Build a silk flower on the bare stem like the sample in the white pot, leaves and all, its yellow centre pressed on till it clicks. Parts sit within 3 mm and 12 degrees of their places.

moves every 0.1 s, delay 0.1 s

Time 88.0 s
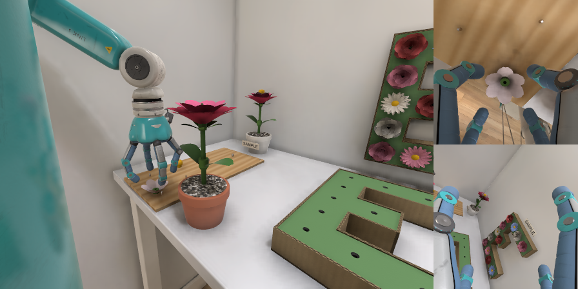C517 R601438248473507596596507527126t500427623i572500623m500572623r428500623e614495158 L467544345500600500583500556067t500540623i540500623m500460623r459500623e406452336 E552517

L499514497
L499512499
L499509500
L499507500
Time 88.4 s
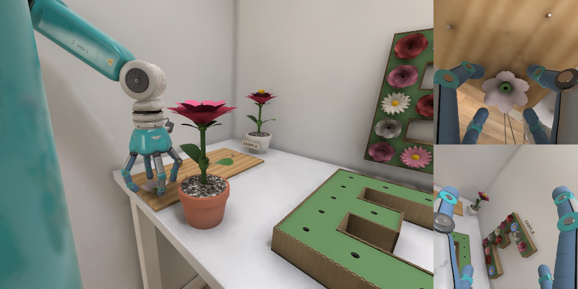C517 R601438248473507596596507527126t500427623i572500623m500572623r428500623e614495158 L467551344499600500584500554067t500540623i540500623m500460623r459500623e408455339 E552517

L500503500
L500500499
hold
hold
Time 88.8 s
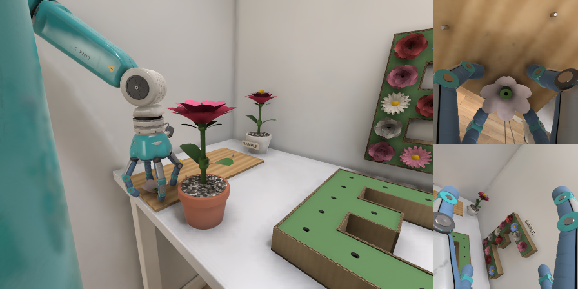C517 R601438248473507596596507527126t500427623i572500623m500572623r428500623e614495158 L467553344499600500584500554067t500540623i540500623m500460623r459500623e409456339 E552517

Lt500496500i496500500m500504500r504500500
Lt500492500i492500500m500508500r508500500
Lt500497500i496500500m500504500r504500500
Lt500498500i498500500m500502500r502500500
Lt500495500i495500500m500505500r505500500
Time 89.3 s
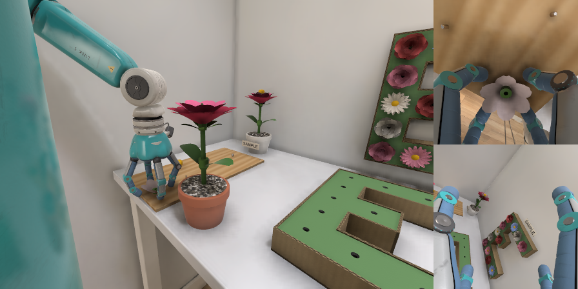C517 R601438248473507596596507527126t500427623i572500623m500572623r428500623e614495158 L467553344499600500584500554057t500535623i535500623m500465623r464500623e409456339 E552517

Lt500495500
Lt500496500i495500500m500505500r505500500
Lt500497499i496500499m500504499r504500499
Lt500497499i497500499m500503499r503500499
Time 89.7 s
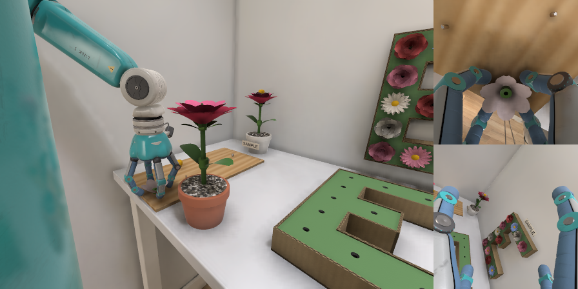C517 R601438248473507596596507527126t500427623i572500623m500572623r428500623e614495158 L467553344499600500584500554048t500530623i531500623m500470623r469500623e409456339 E552517

Lt500499500i499500500m500500501r501500500
Lm500500501
L500497500t500499500i498500500m500502500r502500500
L500496500t500501501i501500501m500499500r500500501
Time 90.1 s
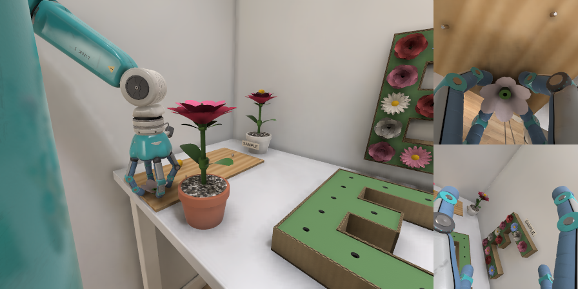C517 R601438248473507596596507527126t500427623i572500623m500572623r428500623e614495158 L467552344499600500584500554044t500529623i529500623m500471623r471500623e408456339 E552517

L499493500m500499500
L499490499t500501500m500499500
L500487499
L500485500
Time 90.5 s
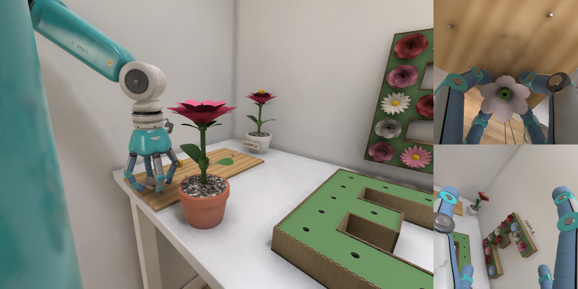C517 R601438248473507596596507527126t500427623i572500623m500572623r428500623e614495158 L467549344499600500584500554046t500530623i530500623m500470623r471500624e407454338 E552517

L500486500
L500488500
L500492500
hold
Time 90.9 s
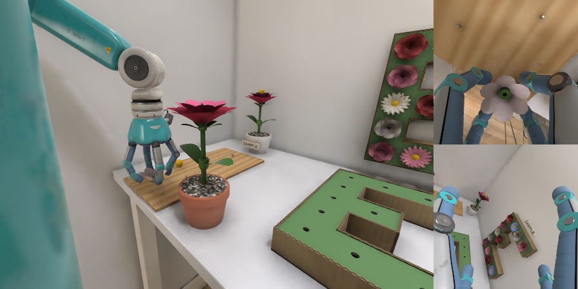C517 R601438248473507596596507527126t500427623i572500623m500572623r428500623e614495158 L467544344499600500584500554046t500530623i530500623m500471623r471500624e406452336 E552517

L499499499
hold
L499498499
L500491500500504499500
L501483500500509499500
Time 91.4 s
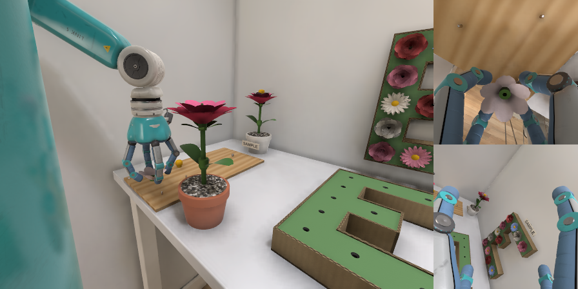C517 R601438248473507596596507527126t500427623i572500623m500572623r428500623e614495158 L467543344500600500584500554046t500530623i530500623m500471623r471500624e405451335 E552517

L501475499500513500500
L501469499500516499500
L501466499500518499500
L501466498500518499500e489496488
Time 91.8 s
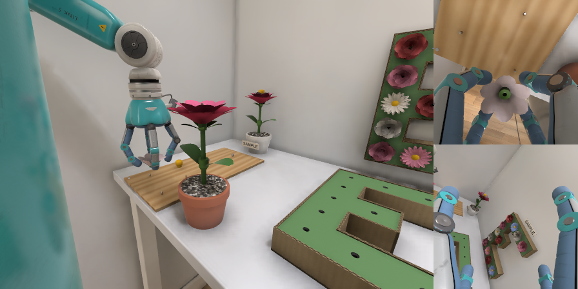C517 R601438248473507596596507527126t500427623i572500623m500572623r428500623e614495158 L467532344501600500594499535046t500530623i530500623m500471623r471500624e402447330 E552517

L502467498500517499500
L502467499500517499500
L503468498500518500500
L504470497500518499500
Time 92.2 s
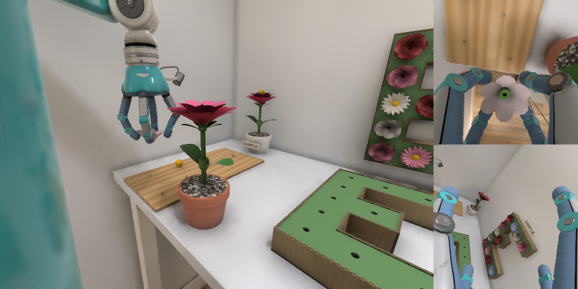C517 R601439248473507596596507527126t500427623i572500623m500572623r428500623e614495158 L468520343502600500599498512046t500530623i530500623m500471623r471500624e399446327 E552517

L506473496500517499500
L508475495500517499500
L511478493500518499500
L512480492500518499500
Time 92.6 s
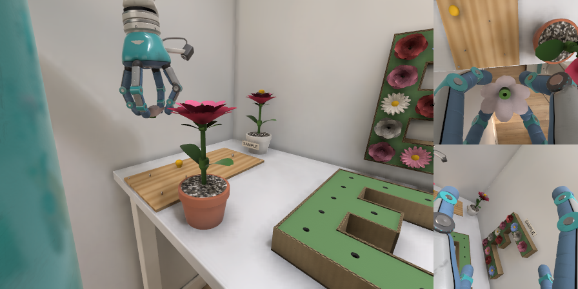C517 R601439248473507596596507527126t500427623i572500623m500572623r428500623e614495158 L471507341504600500598496481046t500530623i530500623m500471623r471500624e399446327 E552517

L514483491500517499500
L516485489500517499500
L518487488500517499500
L520490487500518499500
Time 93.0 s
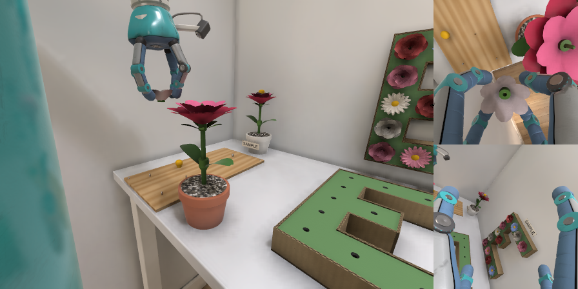C517 R601439248473507596596507527126t500427623i572500623m500572623r428500623e614495158 L478500337505600499590495456046t500530623i530500623m500471623r471500624e404447332 E552517

L523493486500518499500
L524495485500517499500
L525497485500516499500
L523498485500515499500
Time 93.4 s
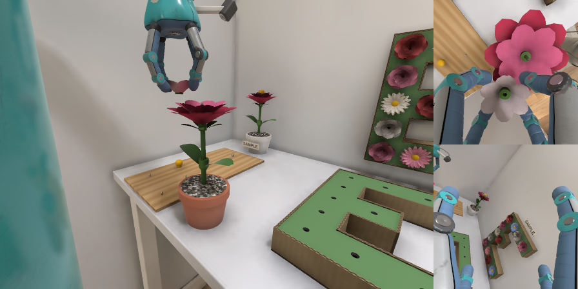C517 R601439248473507596596507527126t500427623i572500623m500572623r428500623e614495158 L488497331506600498575494434046t500530623i530500623m500471623r471500624e415449341 E552517

L518499487500512499500
L513499491500508499500
L506498495500504500500
hold
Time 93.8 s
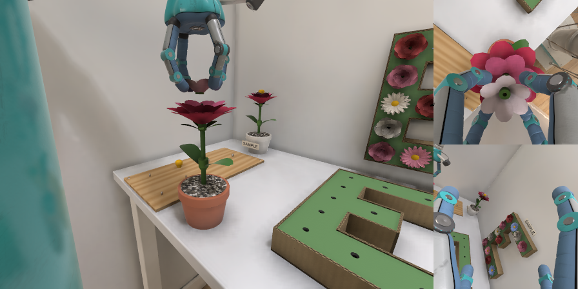C517 R601439248473507596596507527126t500427623i572500623m500572623r428500623e613495158 L495497326506600497563494423046t500530623i530500623m500471623r471500624e421451345 E552517

hold
L499499500
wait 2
L499503500
L499507500
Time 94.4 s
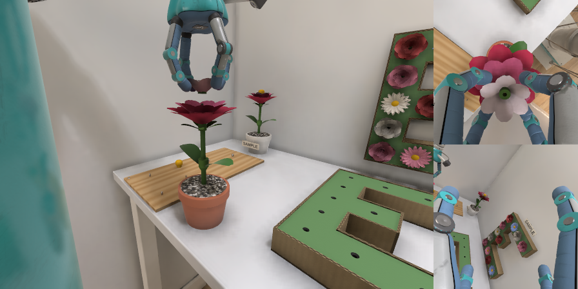C517 R601439248473507596596507527126t500427623i572500623m500572623r428500623e614495158 L496497326506600497563494422046t500530623i530500623m500471623r471500624e422451345 E552517

L499508500
L499507500
L500506500
L500505499
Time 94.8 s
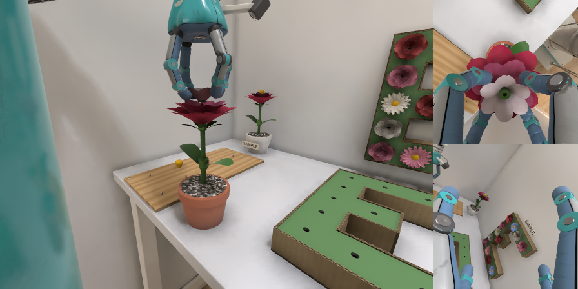C517 R601439248473507596596507527126t500427623i572500623m500572623r428500623e614495158 L495501326506600497563494422046t500530623i530500623m500471623r471500624e422452345 E552517

L499503499
hold
hold
hold
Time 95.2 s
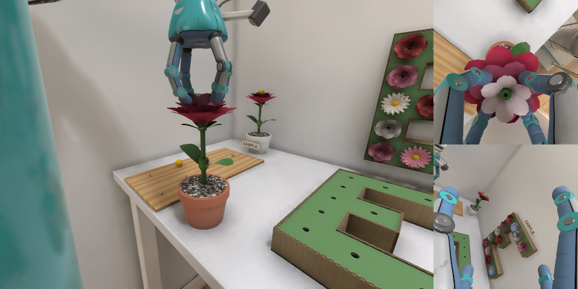C517 R601439248473507596596507527126t500427623i572500623m500572623r428500623e614495158 L495502326506600497563494422046t500530623i530500623m500471623r471500623e422452345 E552517

Lt500508500i509500499m500491500r490500499
Lt500510500i513500499m500490500r486500499
L500497499i514500499m500490500r485500499
L500496500i513500500m500491500r486500500
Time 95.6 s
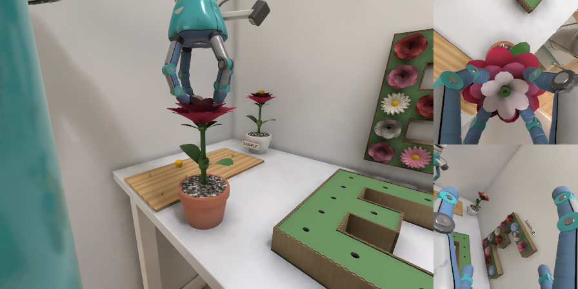C517 R601439248473507596596507527126t500427623i572500623m500572623r428500623e614495158 L496502326506600497563494422061t500538623i538500622m500464623r463500622e422452346 E552517

L499496500m500492500r489500500
L499494499i500500501m500498500r499500501
L499491499501501501500i496500501m500501500r505500501
L499489500502500502500
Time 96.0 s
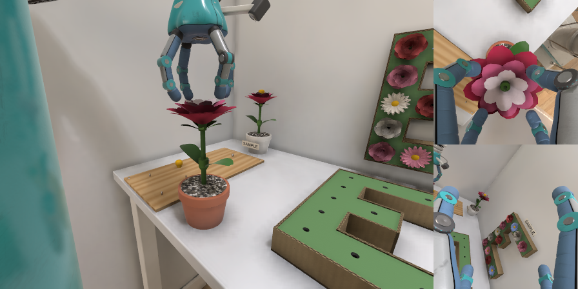C517 R601439248473507596596507527126t500427623i572500623m500572623r428500623e614495158 L495500326505600497562494422068t500539623i543500623m500459623r456500623e422451346 E552517

L499491500503500504500i496500500e508495502
L499494500502500504500i498500500e509496502
L500496500501500502500r501500500
hold
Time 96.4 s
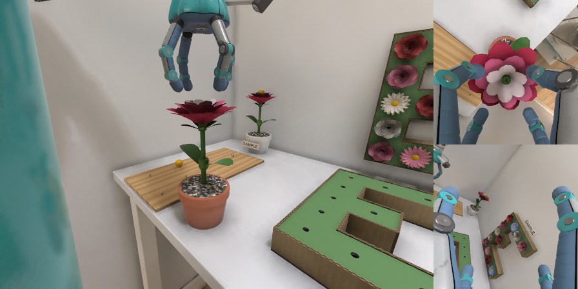C517 R601439248473507596596507527126t500427623i572500623m500572623r428500623e613495158 L495497326501600500563500422067t500539623i540500623m500460623r460500623e425450346 E552517

hold
hold
L495497509505500502500t500496500i496500500m500504500r504500500
L491494520509499504500t500488500i488500500m500512500r512500500
L488492528513499505500t500488500i488500500r512500500
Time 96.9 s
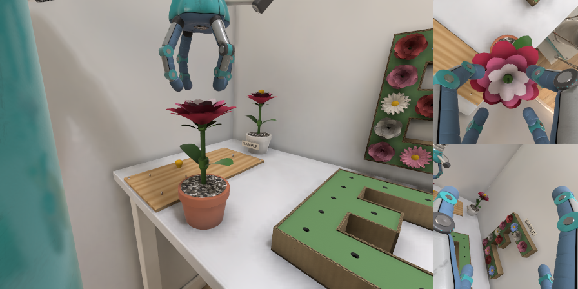C517 R601439248473507596596507527126t500427623i572500623m500572623r428500623e613495158 L494497330498600505563505422062t500537623i538500623m500462623r462500623e425450346 E552517

L485492533516499506500t500488500i488500500m500512500r512500500
L485494534517499507500t500495500i495500500m500505500r506500500
L485497533517499507500t500496500i495500500m500505500r506500500
L486501531517499506500t500499500i498500500m500501500r502500500
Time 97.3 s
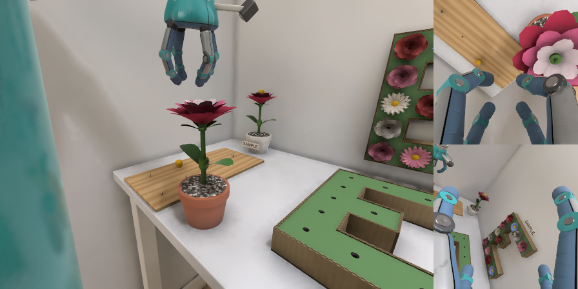C517 R601439248473507596596507527126t500427623i572500623m500572623r428500623e614495158 L488494344489596528562528427038t500525623i526500623m500473623r474500623e423450345 E552517

L487505529515499506500t500492497i488500495m500511496r512500495
L487513530509499504500t500499500i498500500m500503500r502500500
L486520532502499500500t500495498i492500497m500508497r509500497
L486529531494499497500t500503501i503500502m500498502r496500502
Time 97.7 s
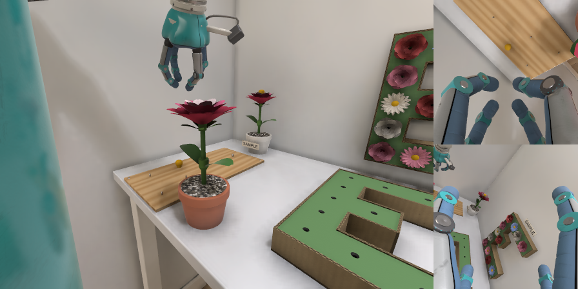C517 R601439248473507596596507527126t500427623i572500623m500572623r428500623e613495158 L482499359482589543561544434028t500520622i520500622m500479622r481500622e418452344 E552517

L487537528488499495500
L490543524486499494500
L492546520486499493500
L492546517487499493500
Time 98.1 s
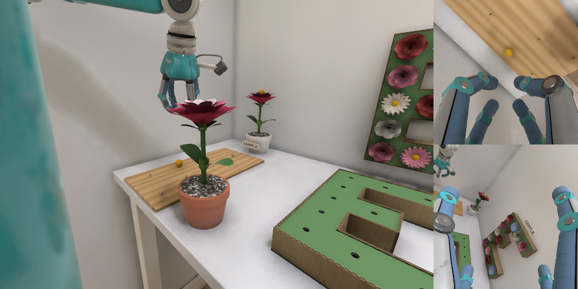C517 R601439248473507596596507527126t500427623i572500623m500572623r428500623e614495158 L478516370489596526565527429031t500522623i522500623m500478623r478500623e413454342 E552517

L492546516488499494500i501500500
L493544515488500495500
L493539514489500495500
L494529511492499496500
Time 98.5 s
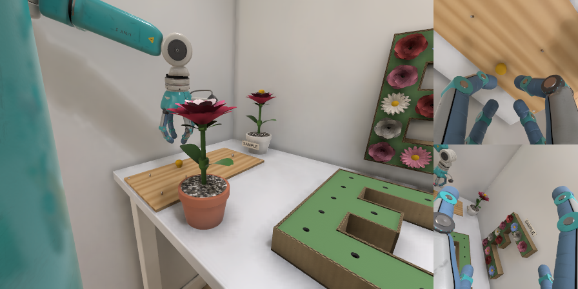C517 R601439248473507596596507527126t500427623i572500623m500572623r428500623e614495158 L475534376496599509567510427031t500523623i522500623m500478623r477500623e414457343 E552517

L496519507495500497500
L498509503497500499500
hold
hold
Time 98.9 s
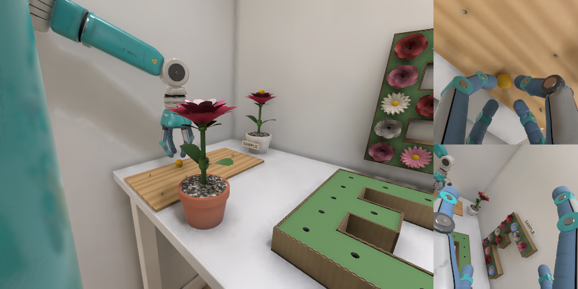C517 R601439248473507596596507527126t500427623i572500623m500572623r428500623e614495158 L474544380500600500568500427031t500523623i523500623m500478623r477500623e417461345 E552517

hold
hold
L500505501e502500501
L500512502e505502503
L500512502
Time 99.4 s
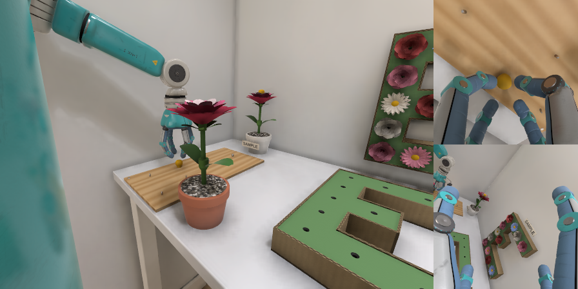C517 R601439248473507596596507527126t500427623i572500623m500572623r428500623e614495158 L474545380500600500568500427031t500523623i523500623m500478623r477500623e417461346 E552517

L499509500
L499507499
L500505500
L499502500
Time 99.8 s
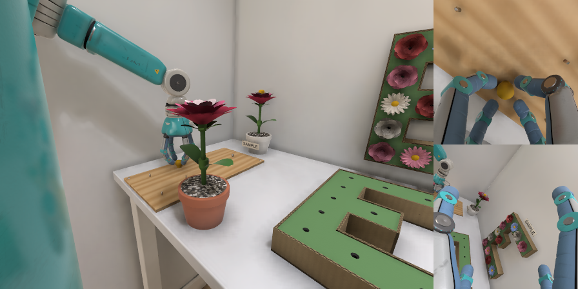C517 R601439248473507596596507527126t500427623i572500623m500572623r428500623e614496158 L474551380500600500568500427031t500523623i523500623m500478623r477500623e419463347 E552517

L499500499
hold
hold
Lt500497500i496500500m500504500r504500500
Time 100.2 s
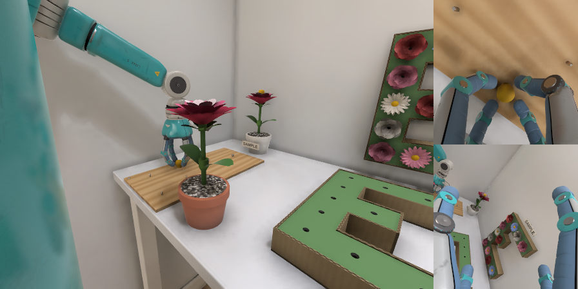C517 R601439248473507596596507527126t500427623i572500623m500572623r428500623e613496158 L474551380500600500568500427031t500523623i523500623m500478623r478500623e419463347 E552517

Lt500489500i488500500m500511500r512500500
hold
Lt500498499i495500498m500505498r505500498
Lt500496497i491500495m500510495r509500495
Lt500491495i486500492m500516491r515500491
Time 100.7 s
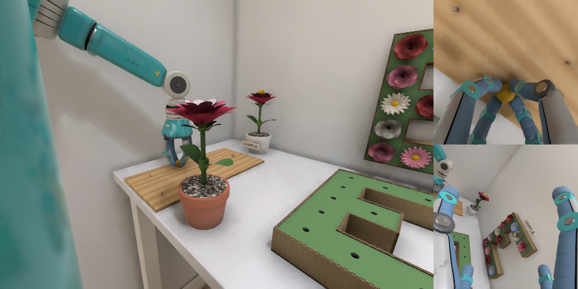C517 R601439248473507596596507527126t500427623i572500623m500572623r428500623e613496158 L474551380500600500568500427018t500516623i516500623m500484624r484500624e419463347 E552517

Lt500490495i485500492m500516491r516500491
hold
Lm500515492r515500492
L499497500
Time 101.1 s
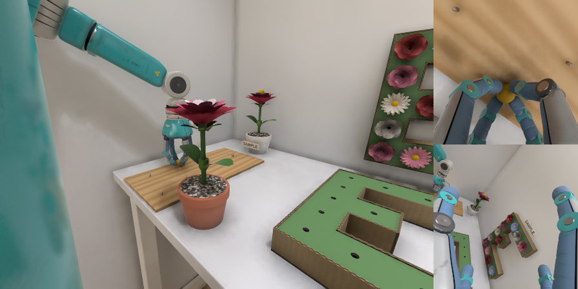C517 R601439248473507596596507527126t500427623i572500623m500572623r428500623e613496158 L474551380500600500568500427016t500515622i515500622m500486623r485500623e419463347 E552517

L499495500
L500493500
L500491500
L500487500
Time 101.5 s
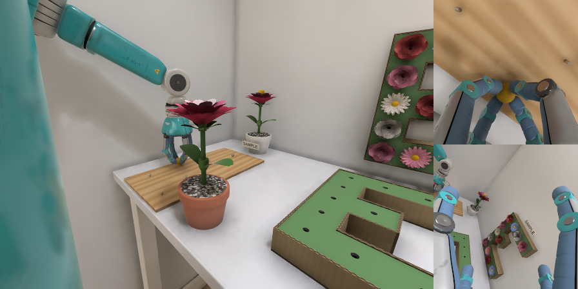C517 R601439248473507596596507527126t500427623i572500623m500572623r428500623e613496158 L474549380500600500568500427016t500515622i515500622m500486623r485500623e418463347 E552517

L500485499
L500485499
L499487500
L499492500
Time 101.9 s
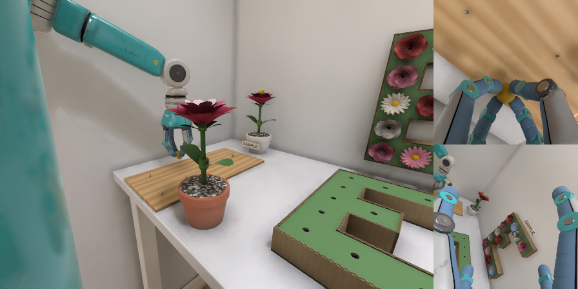C517 R601439248473507596596507527126t500427623i572500623m500572623r428500623e613496158 L474543380500600500568500427016t500515622i515500622m500486623r485500623e417460345 E552517

hold
hold
hold
L502486494
L504472488500501499500
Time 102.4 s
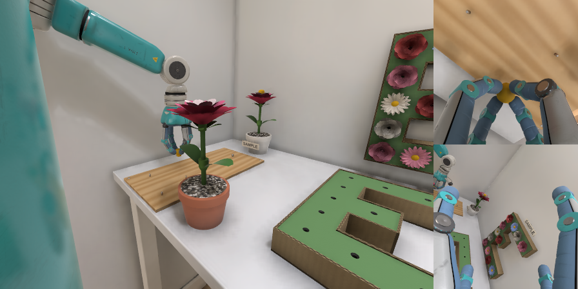C517 R601439248473507596596507527126t500427623i572500623m500572623r428500623e613496158 L474543380500600500568500427016t500515622i515500622m500486623r485500623e417460345 E552517

L506459484
L507453481500501500500
L508450479
L508450477500501500500i486501492r514501492
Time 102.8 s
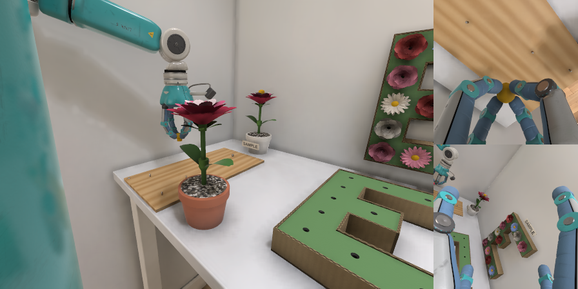C517 R601439248473507596596507527126t500427623i572500623m500572623r428500623e614496158 L476527374500600500567500426016t500515622i515500622m500486623r485500623e413455342 E552517

L510453474
L512457470499501500500i486501492r514501492
L514464464499502500500i486501492r514501492
L517470458500502500500i486501493r514501493
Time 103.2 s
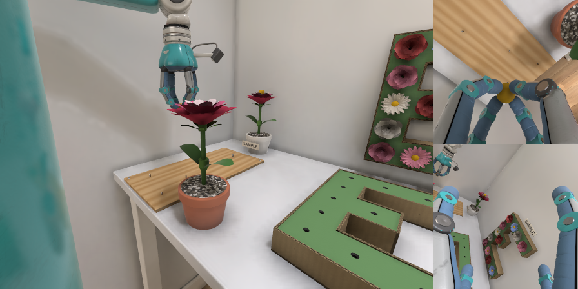C517 R601439248473507596596507527126t500427623i572500623m500572623r428500623e613496158 L481505360500600500566500424016t500515622i514500622m500486623r485500622e412451339 E552517

L518478454i486501493r514501493
L519486452499501500500i486501493r514501493
L519493453499502500500i486501493r514501493
L518497456i486501493r514501493e522498511
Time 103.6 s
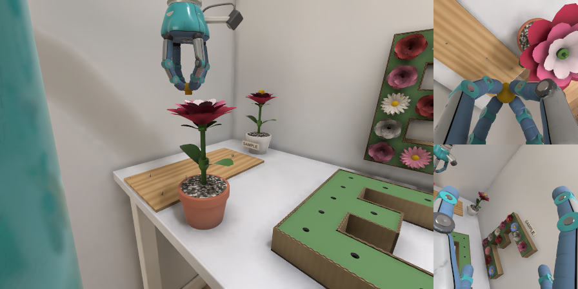C517 R601439248473507596596507527126t500427623i572500623m500572623r428500623e614496158 L489497340500600500564500423016t500515622i514500622m500486623r485500622e418451343 E552517

L514498464i486502493r514502493
L509498475i486502493r514502493
L504499487i486502493r514502493
Li486502493r514502493
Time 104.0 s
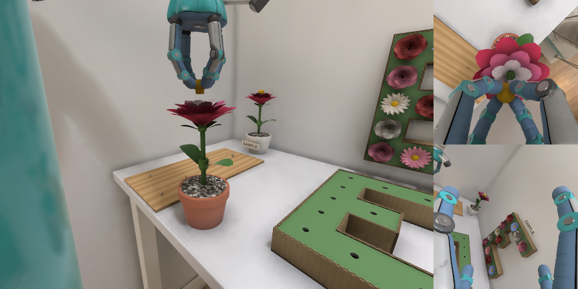C517 R601439248473507596596507527126t500427623i572500623m500572623r428500623e613496158 L494497327500600501563500422016t500515622i515500622m500486623r485500622e424450346 E552517

L500499499i486502493r514502493
Li486502493r514502493
L500500500i486502493r514502493
L500503500i486502493r514502493
L500506500i486502493r514502493
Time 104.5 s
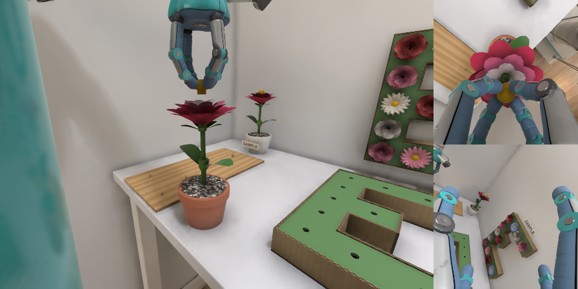C517 R601439248473507596596507527126t500427623i572500623m500572623r428500623e613496158 L495497326500600500563500422016t500515622i515500622m500486623r485500622e425450346 E552517

L499507500i486502493r514502493
L499506500i486502493r514502493
L499506500i486502493r514502493
L500505500i486502493r514502493
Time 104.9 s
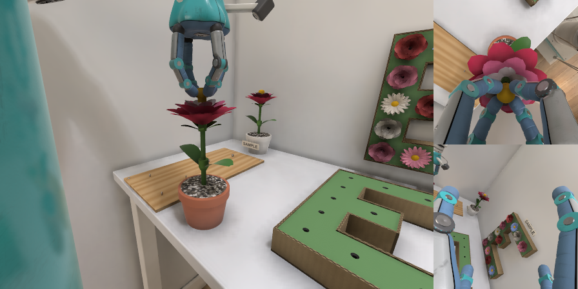C517 R601439248473507596596507527126t500427623i572500623m500572623r428500623e613496158 L495500326500600500563500422016t500515622i515500622m500486623r485500622e425451347 E552517

L500502500i486502493r514502493
Li486502493r514502493
Li486502493r514502493
Li486502493r514502493
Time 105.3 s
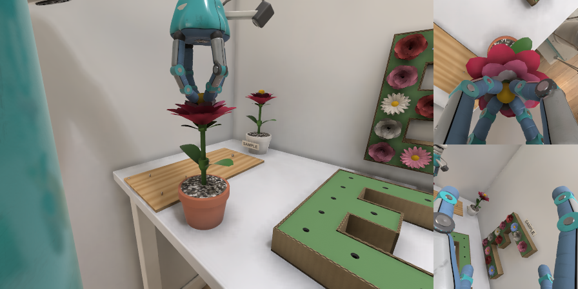C517 R601439248473507596596507527126t500427623i572500623m500572623r428500623e613496158 L495502326500600500563500422016t500515622i514500622m500486623r485500622e425451347 E552517

Li486502493r514502493
L499501499i486502493r514502493
L499504499i486502493r514502493
L500505500i486502493r514502493
L500507500t500491495i486502493r514502493
L500508500i487502493r514502493
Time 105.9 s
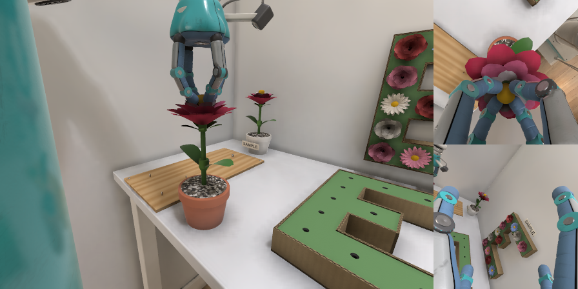C517 R601439248473507596596507527126t500427623i572500623m500572623r428500623e614496158 L495503327500600500563500422015t500514622i514500622m500486622r485500622e425452347 E552517

L500509500i487502493r514502493
L499509500t500492496i486500492r515500492
hold
L500505500
L500502500
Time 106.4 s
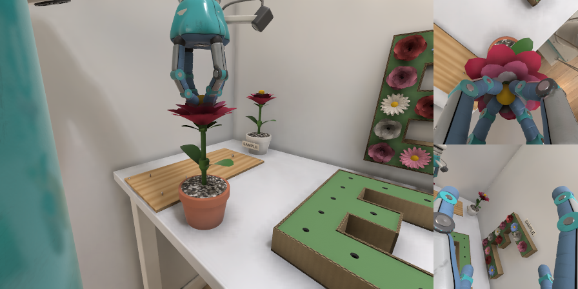C517 R601439248473507596596507527126t500427623i572500623m500572623r428500623e614496158 L495503327501600501563500422015t500514621i514500621m500486622r486500622e425452347 E552517

L500499500
L500497500
L500495499
L500494499
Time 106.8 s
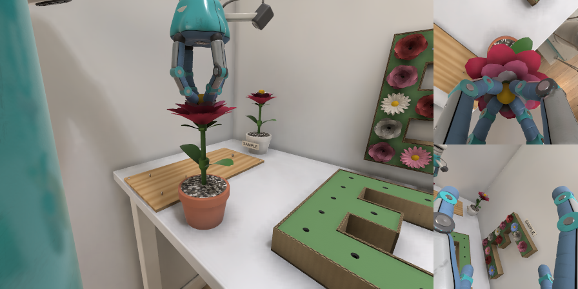C517 R601439248473507596596507527126t500427623i572500623m500572623r428500623e613496158 L495502326500600500563500422016t500515622i514500622m500486622r485500622e425452347 E552517

hold
hold
hold
hold
